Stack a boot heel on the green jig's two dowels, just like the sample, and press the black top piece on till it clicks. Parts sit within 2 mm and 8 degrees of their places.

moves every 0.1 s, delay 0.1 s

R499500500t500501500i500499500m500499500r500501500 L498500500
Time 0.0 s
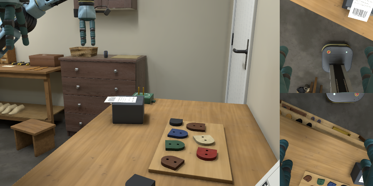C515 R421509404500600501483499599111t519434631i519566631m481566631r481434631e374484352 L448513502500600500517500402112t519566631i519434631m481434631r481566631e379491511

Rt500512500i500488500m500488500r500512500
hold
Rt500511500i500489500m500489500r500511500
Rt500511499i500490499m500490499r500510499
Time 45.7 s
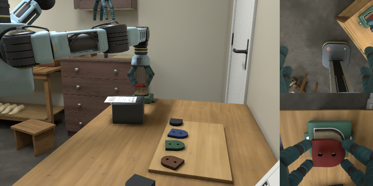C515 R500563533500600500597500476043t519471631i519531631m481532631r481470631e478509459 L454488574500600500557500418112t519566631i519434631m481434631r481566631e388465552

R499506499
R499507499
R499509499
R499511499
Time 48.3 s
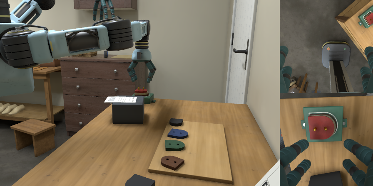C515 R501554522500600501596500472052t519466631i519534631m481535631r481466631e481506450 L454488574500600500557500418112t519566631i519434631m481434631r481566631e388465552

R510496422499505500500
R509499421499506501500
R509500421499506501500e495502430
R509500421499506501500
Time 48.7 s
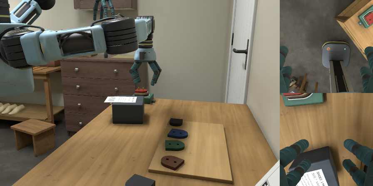C515 R505553493501600501594500465052t519466631i519534631m481535631r481466631e484506418 L454488573500600500557500418112t519566631i519434631m481434631r481566631e388465552

R509500421499506501500
R509500421499506501500
R509500422499506501500
R509500422499505500500
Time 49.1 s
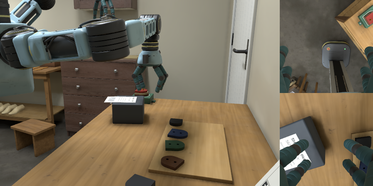C515 R509553466500600501591500459052t519466631i519534631m481535631r481466631e478508396 L454488573500600500557500418112t519566631i519434631m481434631r481566631e388466552

R509500422498505500500
R509500421498506500500
R509500421499506501500
R509500421499506501500
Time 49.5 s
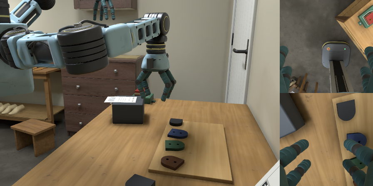C515 R513553439500600501588500453052t519466631i519534631m481535631r481466631e466512379 L454488573500600500557500418112t519566631i519434631m481434631r481566631e388466552

R509500422499506500500
R509500422499506500500
R509500422499506500500e471510480
R509503422499505500500e476511484 Le503502498
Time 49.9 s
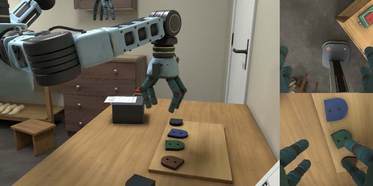C515 R516553413500600501585501447052t519466631i519534631m481535631r481466631e455515370 L454488573500600500557500418112t519566631i519434631m481434631r481566631e388466552

R508514428499505500500
R507527437499505500500
R504537453498506500500
R502539470498505500500
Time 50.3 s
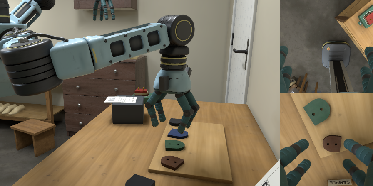C515 R519560391500600501581501442052t519466631i519534631m481535631r481466631e448518366 L454488573500600500557500418112t519566631i519434631m481434631r481566631e388466552

R501531485499504499500
R500521493499503499500
R499510497
R498504499
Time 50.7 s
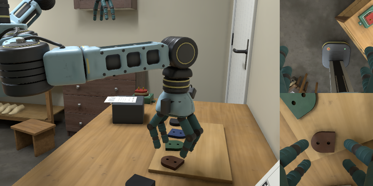C515 R520569387500600500579500439052t519466631i519534631m481535631r481466631e446518365 L454488573500600500557500418112t519566631i519434631m481434631r481566631e388466552

hold
hold
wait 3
R499498502
hold
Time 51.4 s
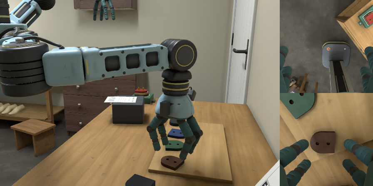C515 R519570387500600500579500438052t519466631i519534631m481535631r481466631e446518365 L454488573500600500557500418112t519566631i519434631m481434631r481566631e388466552

hold
hold
hold
R498504501t500502500i500496500m500496500r500504500
R498508503t500507499i500489498m500488498r500511498
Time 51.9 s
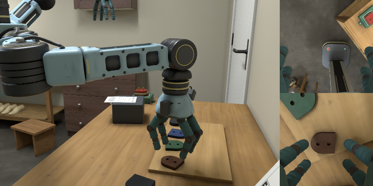C515 R520569388500600500579500438052t519466631i519534631m481535631r481466631e446518365 L454488573500600500557500418112t519566631i519434631m481434631r481566631e388466552

R497513504t500503500i500495500m500495500r500505500
R498516504t500499500i500502500m500502500r500498500
R498517502t500497501m500505501
R499515501
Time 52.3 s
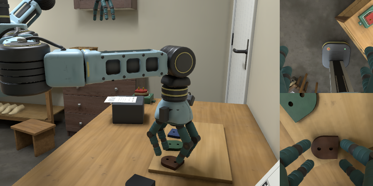C515 R519575389500600500579500438046t519468631i519531631m481531631r481469631e446518365 L454488573500600500557500418112t519566631i519434631m481434631r481566631e388466552

R498512500
R499508500
hold
hold
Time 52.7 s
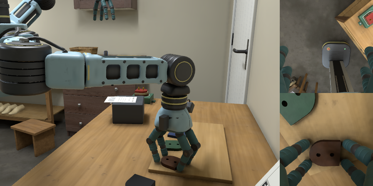C515 R519578389500600500579500438049t519467631i519532631m481532631r481468631e446518365 L454488573500600500557500418112t519566631i519434631m481434631r481566631e388466552

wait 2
Rt500505500i500495501m500495500r500505501
hold
Rm500495500
Rt500505500i500495500m500495500r500505500
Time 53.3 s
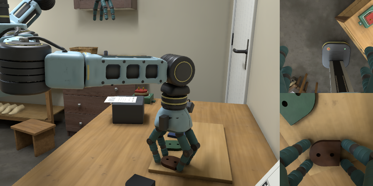C515 R519578389500600500579500438042t519471631i519529631m481530631r481470631e446518365 L454488573500600500557500418112t519566631i519434631m481434631r481566631e388466552

Rt500505500i500494500m500499500r500501500
Rt500500499i500498500
Rt500503499i500494499m500494499r500506499
Rm500493498
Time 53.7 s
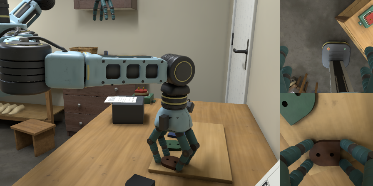C515 R519578389500600500579500438040t519472631i519528632m481529631r481470631e446518365 L454488573500600500557500418112t519566631i519434631m481434631r481566631e388466552

hold
Rm500495499
Ri500495499
hold
hold
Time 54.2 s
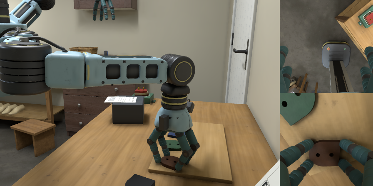C515 R519578389500600500579500438038t519473631i519528631m481528631r481470631e446518365 L454488573500600500557500418112t519566631i519434631m481434631r481566631e388466552

R498496500
R498488500e499503500
R498475502500505500500e500502500
R498462505500511500500e502501501
R497449514500519500500e507497503
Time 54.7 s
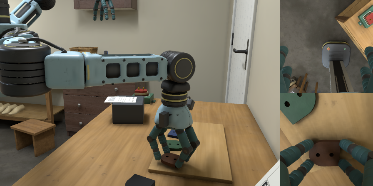C515 R519573389500600500577500436038t519473631i519528631m481528631r481471631e446519365 L454488573500600500557500418112t519566631i519434631m481434631r481566631e388466552

R496442525500526500500e513495506
R494448543500532500500e519495510
R491461559500536500500
R489477571500537500500
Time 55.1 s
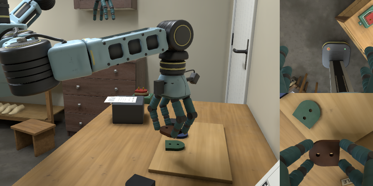C515 R518556399501600500554500416038t519473631i519528631m481528631r481471631e451517368 L454488573500600500557500418112t519566631i519434631m481434631r481566631e388466552

R488489578500537500500
R487497580501537501500
R487500581501537501500
R487500582501537500500
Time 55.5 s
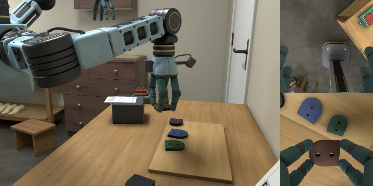C515 R514552424500600499513499401038t519473631i519528631m481528631r481471631e461514375 L454488573500600500557500418112t519566631i519434631m481434631r481566631e388466552

R487500582501537500500e537486540
R487500582501537500500
R487499582501537500500
R487499582501537500500
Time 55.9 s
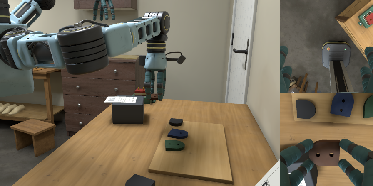C515 R511552452500600499470499405038t519473631i519528631m481528631r481471631e474509389 L454488573500600500557500418112t519566631i519434631m481434631r481566631e388466552

R487500582501537500500
R487500582501537500500
R486500582501537499500e519489569
R487500582501537499500e513489573
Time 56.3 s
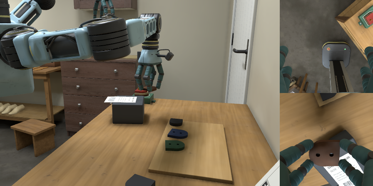C515 R507552479499600499432499426038t519473631i519528631m481528631r481471631e483506411 L454488573500600500557500418112t519566631i519434631m481434631r481566631e388466552

R487500582501537499500
R487500582501537499500
R487501581501537499500
R487504577501537499500
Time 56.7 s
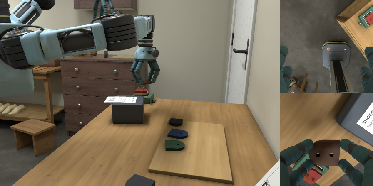C515 R503552507500600499408499462038t519473631i519528631m481528631r481471631e484503437 L454488573500600500557500418112t519566631i519434631m481434631r481566631e388465552

R488509570502537499500
R490517554502536499500
R493523538502533499500
R496523521501526499500
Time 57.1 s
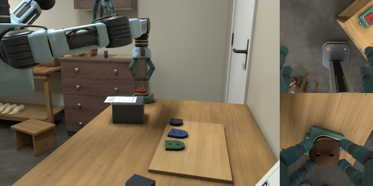C515 R500555529500600499400500504038t519473631i519528631m481528631r481471631e478505457 L454488574500600500557500418112t519566631i519434631m481434631r481566631e388465552

R498518510501519499500
R499510503501511500500
hold
hold
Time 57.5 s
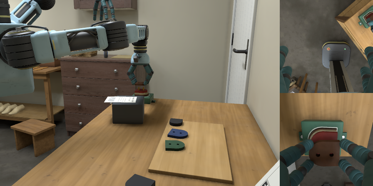C515 R499561533500600500403500525038t519473631i519528631m481528631r481471631e477507460 L454488574500600500557500418112t519566631i519434631m481434631r481566631e388465552

hold
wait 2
R499500498
hold
R500500498
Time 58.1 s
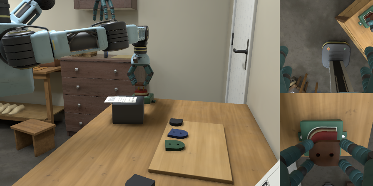C515 R499561533500600500403500525038t519473631i519528631m481528631r481471631e477507459 L454488574500600500557500418112t519566631i519434631m481434631r481566631e388465552

hold
hold
hold
R498500498
R498502498
